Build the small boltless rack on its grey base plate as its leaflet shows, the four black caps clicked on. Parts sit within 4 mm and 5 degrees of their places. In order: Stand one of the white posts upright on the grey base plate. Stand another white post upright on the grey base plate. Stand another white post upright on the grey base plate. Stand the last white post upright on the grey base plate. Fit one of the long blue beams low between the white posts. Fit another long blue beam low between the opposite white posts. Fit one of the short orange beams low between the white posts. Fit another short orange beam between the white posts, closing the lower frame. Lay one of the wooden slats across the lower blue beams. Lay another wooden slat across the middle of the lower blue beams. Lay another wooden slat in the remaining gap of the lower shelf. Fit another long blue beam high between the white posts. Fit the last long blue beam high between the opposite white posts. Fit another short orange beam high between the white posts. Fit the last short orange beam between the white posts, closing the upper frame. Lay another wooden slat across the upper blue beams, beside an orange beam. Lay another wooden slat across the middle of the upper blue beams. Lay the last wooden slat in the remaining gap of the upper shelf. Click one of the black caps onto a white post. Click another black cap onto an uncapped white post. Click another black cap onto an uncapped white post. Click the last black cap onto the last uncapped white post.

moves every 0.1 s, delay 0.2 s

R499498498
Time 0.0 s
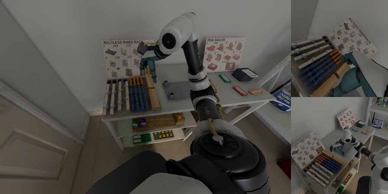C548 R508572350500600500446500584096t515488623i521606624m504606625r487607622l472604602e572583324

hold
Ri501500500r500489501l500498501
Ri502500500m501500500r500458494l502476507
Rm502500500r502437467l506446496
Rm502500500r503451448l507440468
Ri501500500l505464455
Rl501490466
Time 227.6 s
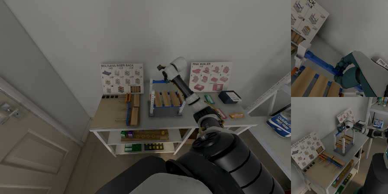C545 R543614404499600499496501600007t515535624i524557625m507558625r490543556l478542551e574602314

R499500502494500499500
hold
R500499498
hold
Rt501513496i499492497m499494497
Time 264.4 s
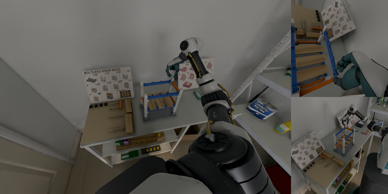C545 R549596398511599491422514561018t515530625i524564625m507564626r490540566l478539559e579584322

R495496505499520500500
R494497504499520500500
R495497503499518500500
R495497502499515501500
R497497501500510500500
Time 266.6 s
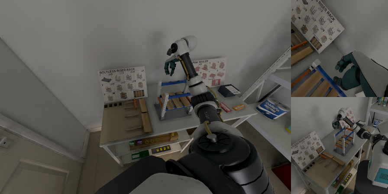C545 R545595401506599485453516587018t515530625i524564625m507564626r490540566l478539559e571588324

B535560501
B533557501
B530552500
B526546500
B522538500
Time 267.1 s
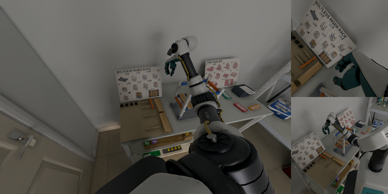C545 R546595401506599485453516587018t515530625i524564625m507564626r490540566l478539559e573588324

B518530500
B513521500
B507512500
hold
hold
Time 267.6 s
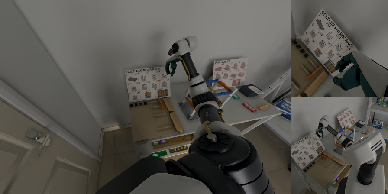C545 R547595401506599485453516587018t515530625i524564625m507564626r490540566l478539559e574588324

hold
hold
hold
hold
R498498499500500500500
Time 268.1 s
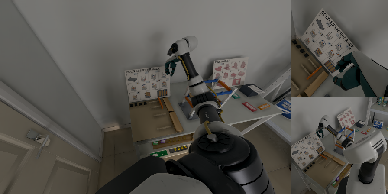C545 R545595401506599485453516587018t515530625i524564625m507564626r490540566l478539559e571588324

hold
hold
hold
hold
R498503500500505500500
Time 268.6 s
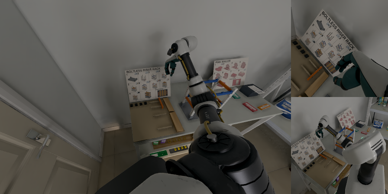C545 R546595401505599484453516587018t515530625i524564625m507564626r490540566l478539559e571588324

R497508501499510500500
R497513502498516501500
R497515502498518501500
R497518503499520501500
R497518503499521501500
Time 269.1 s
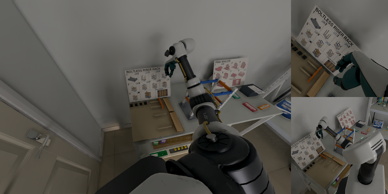C545 R545601403501598482472518594018t515530625i524564625m507564626r490540566l478539559e569591324

R497519502499522501500
R497519501499522501500
R496519501499521501500
R497518500499521501500
R497519500499521501500
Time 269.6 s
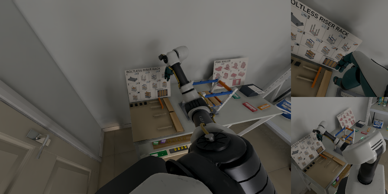C545 R543611404492598481506520598018t515530625i524564625m507564626r490540566l478539559e564598322

R498520499500521501500
R497520499500521501500
R497519498500521500500
R497519498500521501500
R497519497500521501500
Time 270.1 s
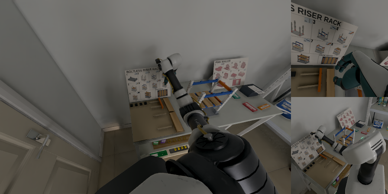C545 R542621405484597484538521590018t515530625i524564625m507564626r490540566l478539559e558604319

R498520497501521501500
R497520496501521500500
R497520496501521500500
R496520496500521501500
R497520496501522501500
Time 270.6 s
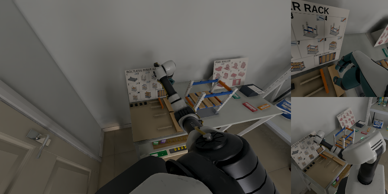C545 R540630404479597491564521574018t515530625i524564625m507564626r490540566l478539559e552609317

R497520495501521500500
R496521494501521500500
R496521494502521500500
R495522493502521500500
R495524493502521499500
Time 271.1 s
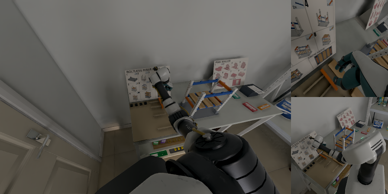C545 R539642403476597502587520545018t515530625i524564625m507564626r490540566l478539559e545612314

R496528493502519499500
R496531494502516499500
R498531495501511500500
R499527497
R500517498500502500500
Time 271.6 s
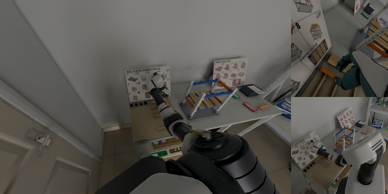C545 R537655401479597509596519522018t515530625i524564625m507564626r490540566l478539559e539616312

hold
hold
hold
hold
R500504499
R500510499
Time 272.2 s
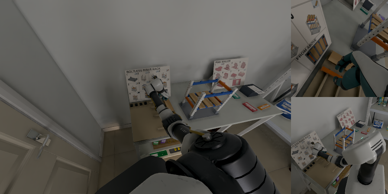C545 R537660401479597510596519520018t515530625i524564625m507564626r490540566l478539559e538616311

R500516498
R500516498
R500515498
R500513499t500505500i500495500m500494500
R499508499
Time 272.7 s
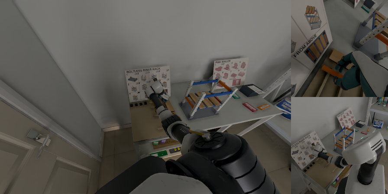C545 R538667401479597509596519520018t515530625i524564625m507564626r490540566l478539559e537617310

R499504499t500505500i500495500m500494500
R499500499t500501500i500495500m500499500
Rt500502499i500499500m500498499
Rt501509497i499497499m499495498r500500499l501501499
Rt502516495i499495498m499493497r500500497l501501497
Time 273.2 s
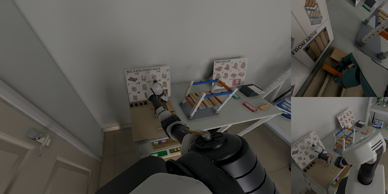C545 R537669401479597510596519520010t515533625i524558626m507558626r490540566l478539559e537617310

Rt502519494i498492497m499491496
R500497498r500500497l501500497
R500488498r500500497
R500477499l500500498
R502464501501499500500i499491497r500500497l500500498
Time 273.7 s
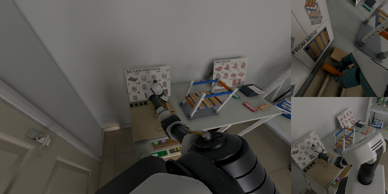C545 R537669400479597509596519520007t515536624i523558626m506558626r490540562l479540555e537617310

R504456502501498498500
R511449505501497495500t501516494r500501497l500501498
R516444508502497493500
R520444510503496491500
R521444511503495490500r499501499l500501499
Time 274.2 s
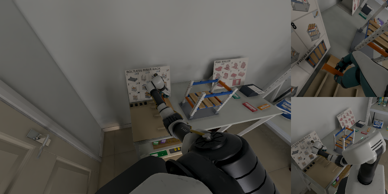C545 R541649403483598511596514524007t515536624i524558626m506558626r491541558l479541552e540614313

R520449509503495490500
R518455508503496492500
R511472504502498495500r500501499
R505486501
hold
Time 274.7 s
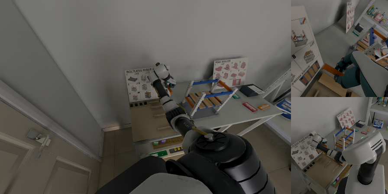C545 R550627408496599514595499530007t515536624i524558626m506558626r490542556l478542552e543608318

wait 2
B499503496
B495513485
B489527470
B485538458
B483544452
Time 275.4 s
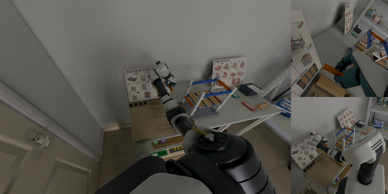C546 R550628406496599514595500530007t515536624i524558626m506558626r490542556l478542551e541608315

B484542453
B486535461
R502502505499500500500 B491522475
hold
hold
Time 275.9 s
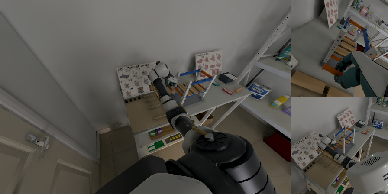C545 R551626409496599515595499530007t515536624i524558626m506558626r490542556l478542551e544608321

R502503505
hold
hold
hold
hold
